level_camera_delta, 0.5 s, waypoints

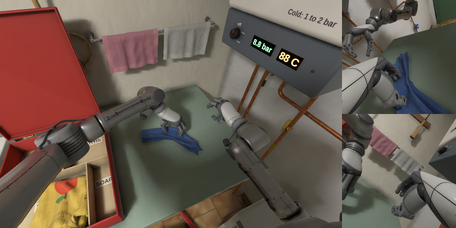R 193 526 522, -27 70 66, -28 -71 65, 36, tips 14 25 134, 25 77 136, 7 77 135, -11 77 132. L 7 629 477, 2 100 0, -97 2 24, 51, tips 13 -17 134, 25 -84 135, 7 -85 135, -11 -85 131. Base. Head -12 46. Camera 647, 0 72 69, 100 0 0

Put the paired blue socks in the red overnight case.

R500501501500500500501t500500500i500500500m500500500r500500500 L500503500500500500464t502470493i499517497m500509498r500506500 B500500500
